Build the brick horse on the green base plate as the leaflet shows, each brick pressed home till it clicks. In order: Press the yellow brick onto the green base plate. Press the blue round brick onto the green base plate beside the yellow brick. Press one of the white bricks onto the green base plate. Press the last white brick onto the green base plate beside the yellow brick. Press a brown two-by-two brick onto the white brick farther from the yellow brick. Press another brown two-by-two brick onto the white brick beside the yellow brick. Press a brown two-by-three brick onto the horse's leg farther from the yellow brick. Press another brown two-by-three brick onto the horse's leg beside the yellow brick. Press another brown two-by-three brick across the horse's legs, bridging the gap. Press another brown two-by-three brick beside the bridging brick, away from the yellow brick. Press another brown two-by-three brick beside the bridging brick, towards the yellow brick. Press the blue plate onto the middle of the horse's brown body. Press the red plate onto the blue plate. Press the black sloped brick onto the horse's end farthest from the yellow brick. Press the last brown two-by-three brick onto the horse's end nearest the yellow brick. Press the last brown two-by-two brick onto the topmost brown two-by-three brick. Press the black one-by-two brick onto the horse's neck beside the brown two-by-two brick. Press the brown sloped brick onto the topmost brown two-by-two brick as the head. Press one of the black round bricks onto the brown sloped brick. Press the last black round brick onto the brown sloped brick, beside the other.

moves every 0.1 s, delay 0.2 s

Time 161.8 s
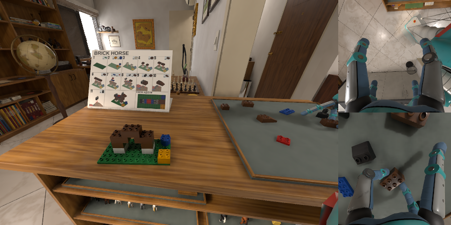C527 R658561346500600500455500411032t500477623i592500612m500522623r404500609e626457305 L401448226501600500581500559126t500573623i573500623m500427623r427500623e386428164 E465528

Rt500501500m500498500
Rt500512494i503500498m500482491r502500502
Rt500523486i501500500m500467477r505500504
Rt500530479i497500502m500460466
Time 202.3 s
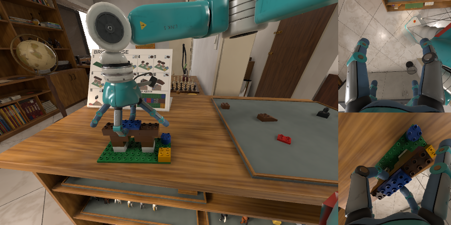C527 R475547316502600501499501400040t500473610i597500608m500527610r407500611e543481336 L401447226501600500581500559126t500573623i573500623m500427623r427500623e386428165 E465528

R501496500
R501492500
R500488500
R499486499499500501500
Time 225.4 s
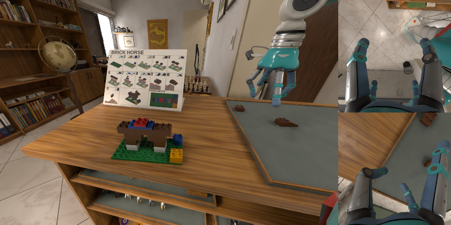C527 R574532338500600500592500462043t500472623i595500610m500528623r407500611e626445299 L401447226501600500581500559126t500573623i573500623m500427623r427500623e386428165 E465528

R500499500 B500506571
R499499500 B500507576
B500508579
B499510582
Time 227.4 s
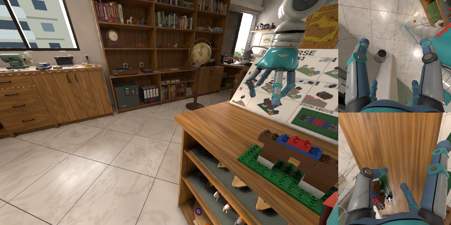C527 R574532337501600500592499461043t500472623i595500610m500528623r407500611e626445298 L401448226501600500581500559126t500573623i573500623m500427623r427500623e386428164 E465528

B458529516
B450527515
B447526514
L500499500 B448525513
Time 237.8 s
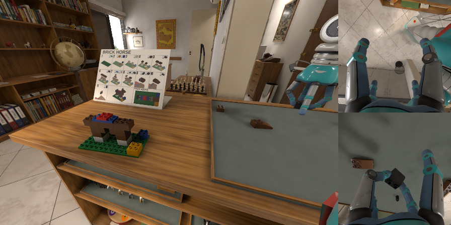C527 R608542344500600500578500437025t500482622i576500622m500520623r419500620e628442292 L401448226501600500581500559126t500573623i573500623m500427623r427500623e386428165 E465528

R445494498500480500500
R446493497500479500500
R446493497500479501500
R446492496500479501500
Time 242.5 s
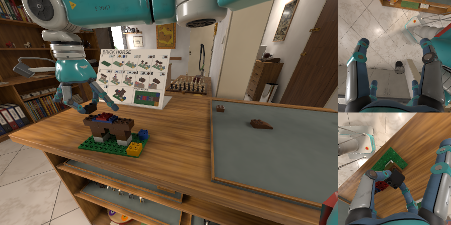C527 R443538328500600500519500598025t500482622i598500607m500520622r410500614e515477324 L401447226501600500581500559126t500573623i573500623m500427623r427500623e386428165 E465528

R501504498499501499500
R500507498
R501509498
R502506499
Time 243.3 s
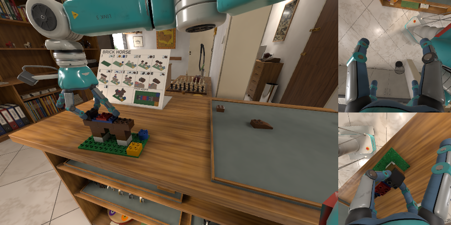C527 R444542327501600499519501598025t500482622i598500607m500520622r411500615e515480323 L401447226501600500581500559126t500573623i573500623m500427623r427500623e386428165 E465528

hold
hold
hold
hold
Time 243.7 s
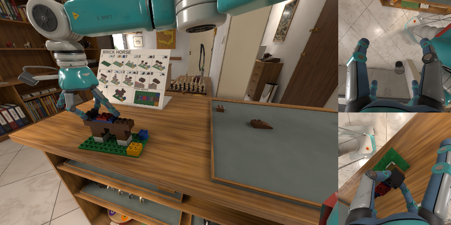C527 R444542327501600499519500598025t500482622i598500607m500520622r411500615e515480323 L401448226501600500581500559126t500573623i573500623m500427623r427500623e386428165 E465528

R500498500
hold
R500498500
hold
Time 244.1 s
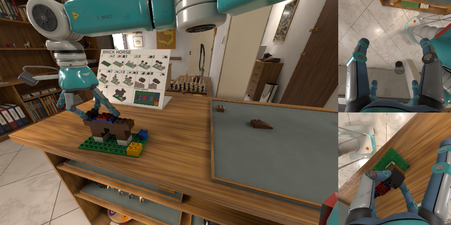C527 R444542328501600499519500598025t500482622i598500607m500520622r411500615e515480323 L401447226501600500581500559126t500573623i573500623m500427623r427500623e386428165 E465528

R501499499
R501500499
R501501500
R500502500
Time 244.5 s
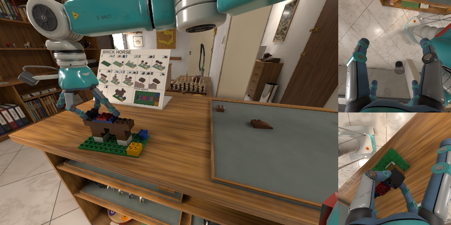C527 R444542328501600499519501598025t500482622i598500607m500520622r411500615e515480323 L401447226501600500581500559126t500573623i573500623m500427623r427500623e386428165 E465528

R500506500
R501510500
R501512500
R501511500
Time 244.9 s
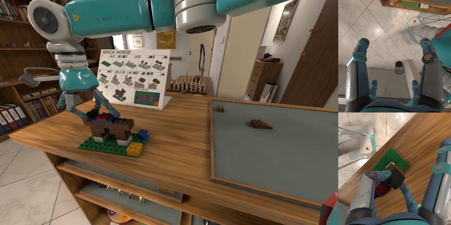C527 R443544328500600499519500598024t500482622i598500607m500520622r411500615e515481323 L401447226501600500581500559126t500573623i573500623m500427623r427500623e386428165 E465528

R501511500
hold
R501505500
R501499500
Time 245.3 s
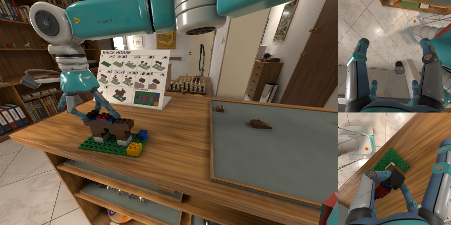C527 R443544328500600500519500598024t500482622i598500607m500520622r411500615e515481323 L401448226501600500581500559126t500573623i573500623m500427623r427500623e386428165 E465528

R501499500
hold
hold
Rt500515492m500476487r497500497
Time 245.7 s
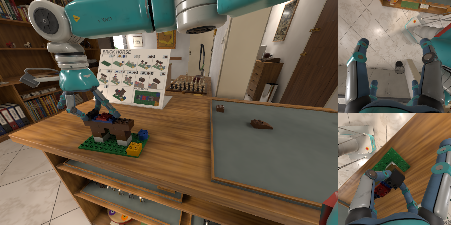C527 R444543328501600499519501598024t500482622i598500607m500519622r411500615e515480323 L401447226501600500581500559126t500573623i573500623m500427623r427500623e386428165 E465528

Rt500499500m500499500r499500500
Rt500499500m500501500
R500500499t500498500m500502500
Rt500497500m500503500
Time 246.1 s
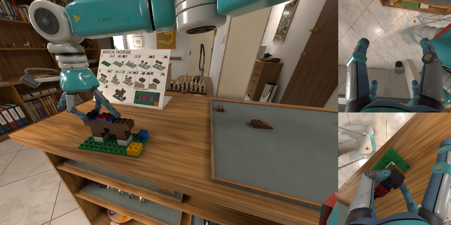C527 R444543328501600499519501598028t500479622i598500607m500521623r411500615e515480323 L401447226501600500581500559126t500573623i573500623m500427623r427500623e386428165 E465528

Rt500494500m500506500r498500499
Rt500494500i499500501m500507500r496500497
Rm500505500r495500496
Rt500498501i498500502r496500496
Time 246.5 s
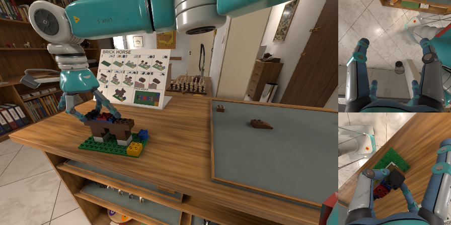C527 R444544328501600499519501598038t500474622i598500607m500526623r409500613e515481323 L401447226501600500581500559126t500573623i573500623m500427623r427500623e386428165 E465528

Rr496500497
R501496499
R501491499r497500497
R501483500
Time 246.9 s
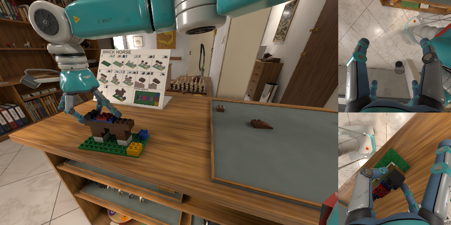C527 R444543328501600499519501598043t500472623i596500608m500528623r406500610e515480323 L401447226501600500581500559126t500573623i573500623m500427623r427500623e386428165 E465528

R502475500
R513471501500502500500
R531471503500505500500
R546478506500507500500
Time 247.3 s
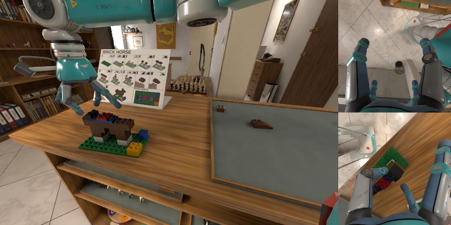C527 R446534328501600499520500598043t500472623i596500608m500528623r404500608e518475326 L401448226501600500581499559126t500573623i573500623m500427623r427500623e386428165 E465528

R553487507500507500500
R555495506499508500500
R555498506499509500500
R555500507500509500500
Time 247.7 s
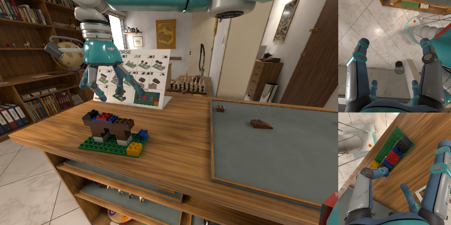C527 R464528331500600500529500596043t500472623i596500608m500528623r404500608e533472334 L401447226501600500581499559126t500573623i573500623m500427623r427500623e386428165 E465528

R555502507500509499500
R554503506500510499500
R554503506500511500500
R555504507500511500500
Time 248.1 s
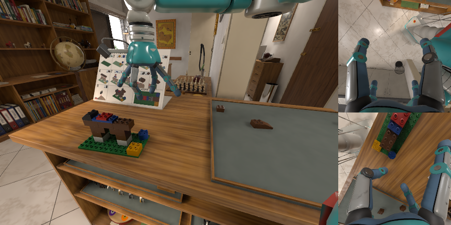C527 R491529334500600500544500590043t500472623i596500608m500528623r404500608e563471339 L401447226501600500581499559126t500573623i573500623m500427623r427500623e386428165 E465528

R555504507500511500500
R554505507500511500500
R554506507500511499500
R554506507500512499500
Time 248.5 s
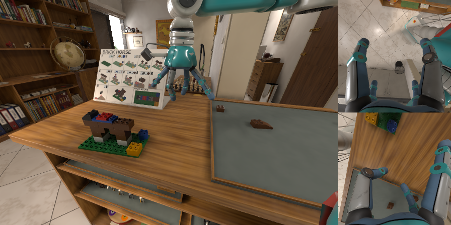C527 R511531337499600500557500582043t500472623i596500608m500528623r404500608e581469337 L401447226501600500581499559126t500573623i573500623m500427623r427500623e386428165 E465528

R554505507500512500500
R554505506500512500500
R554506506500512500500
R554506507500512500500
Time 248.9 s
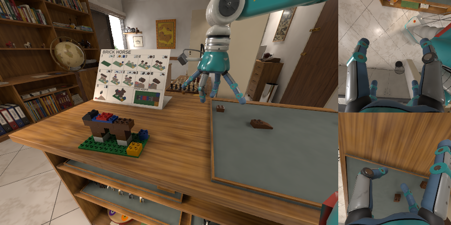C527 R537535341500600500572500569043t500472623i596500608m500528623r404500608e607463325 L401447226501600500581500559126t500573623i573500623m500427623r427500623e386428165 E465528

R554506507500512500500
R554505507500512500500
R554505507500511500500
R554505507499511500500
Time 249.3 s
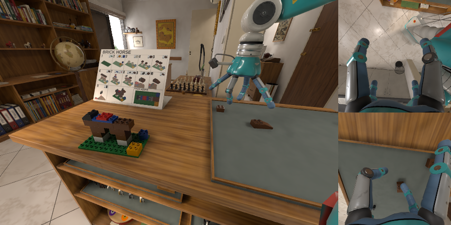C527 R561538344499600500584500555043t500472623i596500608m500528623r404500608e620455312 L401447226501600500581500559126t500573623i573500623m500427623r427500623e386428165 E465528

R555504508500511499500
R555503508500511499500
R554503507500510500500
R554502507500510500500e506492484
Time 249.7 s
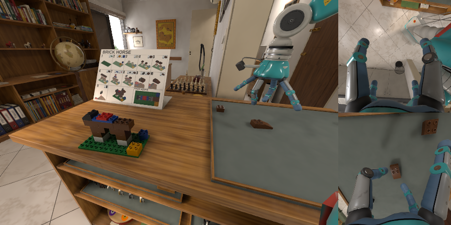C527 R584540347500600500592500540043t500472623i596500608m500528623r404500608e625447301 L401447226501600500581500559126t500573623i573500623m500427623r427500623e386428165 E465528

R555501507500509500500
R554501508500508500500
R555502507500508500500
R551503507500508500500
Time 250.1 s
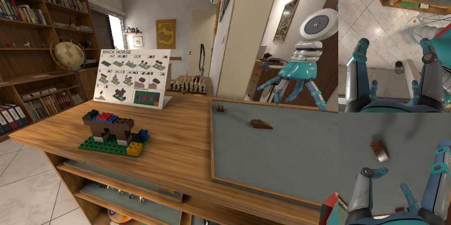C527 R608541350500600500596501527043t500472623i596500608m500528623r404500608e627444296 L401447226501600500581500559126t500573623i573500623m500427623r427500623e386428165 E465528

R544505506500506499500
R533508504500504499500
R522510503501503500500
R512509502
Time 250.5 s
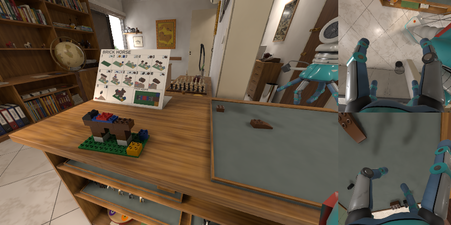C527 R627544353500600500598500518043t500472623i596500608m500528623r404500608e627445296 L401447226501600500581500559126t500573623i573500623m500427623r427500623e386428165 E465528

R505506500
hold
R500500499
hold
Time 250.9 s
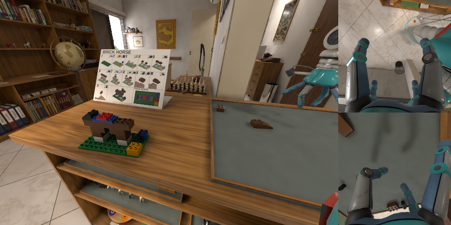C527 R630547354500600500599500517043t500472623i596500608m500528623r404500608e627446298 L401447226501600500581500559126t500573623i573500623m500427623r427500623e386428165 E465528

hold
B500500495
B500500481
R501499499 B500500462
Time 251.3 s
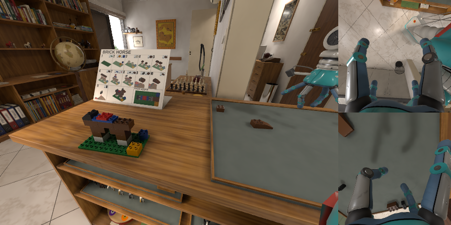C527 R630547354500600500599500517043t500472623i596500608m500528623r404500608e627446298 L401447226501600500581500559126t500573623i573500623m500427623r427500623e386428165 E465528

L502499500 B500499449
L501499501 B500498447
R501499500 B500497454
R500499500 B500496470
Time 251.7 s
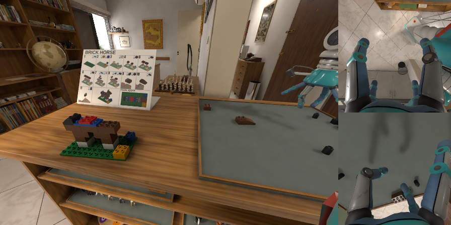C527 R630547353500600500599500517043t500472623i596500608m500528623r404500608e627446298 L401447226501600500581500559126t500573623i573500623m500427623r427500623e386428165 E465528

hold
R498499501 L500499498
hold
hold
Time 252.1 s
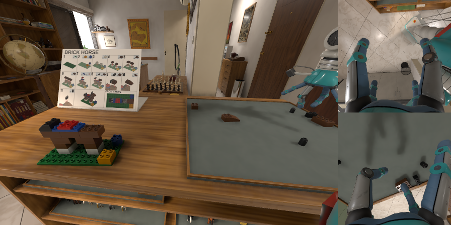C527 R630547354500600500599500517043t500472623i596500608m500528623r404500608e627446298 L401448226501600500581500559126t500573623i573500623m500427623r427500623e386428165 E465528

L500498500
hold
hold
hold
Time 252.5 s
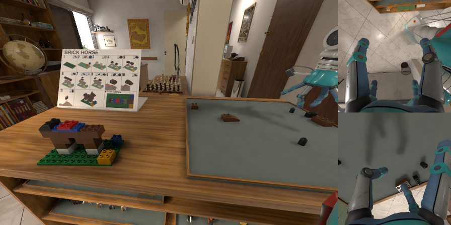C527 R630547354500600500599500517043t500472623i596500608m500528623r404500608e627446298 L401447226501600500581500559126t500573623i573500623m500427623r427500623e386428165 E465528

R506499498 B500500500
R513499497500502500500
R521499495500505500500
R527500494500507500500
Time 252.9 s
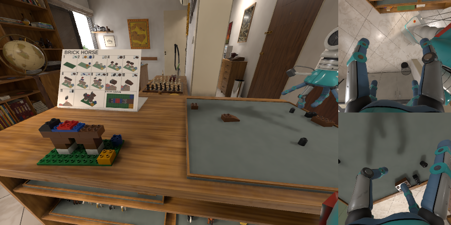C527 R633547353500600500599500516043t500472623i596500608m500528623r404500608e627446298 L401447226501600500581500559126t500573623i573500623m500427623r427500623e386428165 E465528

R531500493500508500500
R531502493500508500500
R524504495500506500500
R516505497500504500500
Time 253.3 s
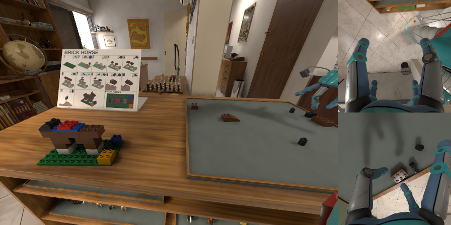C527 R643547351500600500600500506043t500472623i596500608m500528623r404500608e627447297 L401447226501600500581500559126t500573623i573500623m500427623r427500623e386428165 E465528

R508504498
R503502499
R500501499
hold
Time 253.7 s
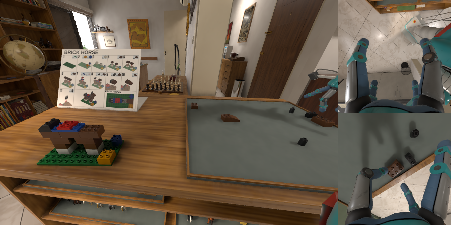C527 R649550350500600500600500501043t500472623i596500608m500528623r404500608e627449299 L401447226501600500581500559126t500573623i573500623m500427623r427500623e386428165 E465528

hold
hold
R499510500500499500500m500499501
R499520500
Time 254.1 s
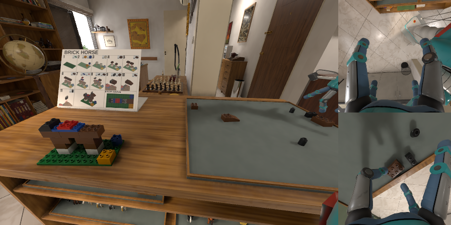C527 R649550349500600500600500501043t500472623i596500608m500528623r404500608e627449299 L401447226501600500581500559126t500573623i573500623m500427623r427500623e386428165 E465528

R500521501m500499500
R500516500
R500511499
R501507499
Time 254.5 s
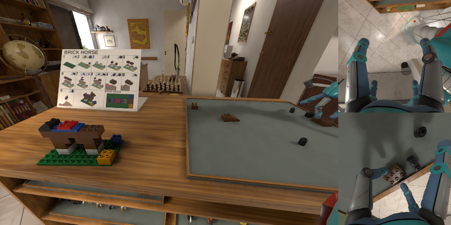C527 R649558350500600500600500502042t500472623i596500608m500527623r404500608e626453303 L401447226501600500581500559126t500573623i573500623m500427623r427500623e386428165 E465528

hold
R500500500
hold
hold
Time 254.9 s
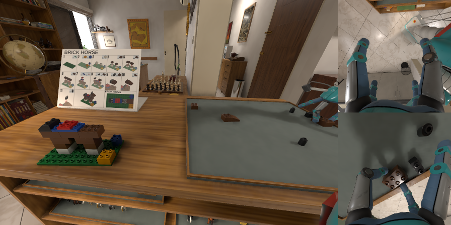C527 R649560350500600500600500502042t500472623i596500608m500527623r404500608e626455304 L401447226501600500581500559126t500573623i573500623m500427623r427500623e386428165 E465528

Rt500505500m500496500
hold
Rt500505500m500496500
Rt500505500m500496500
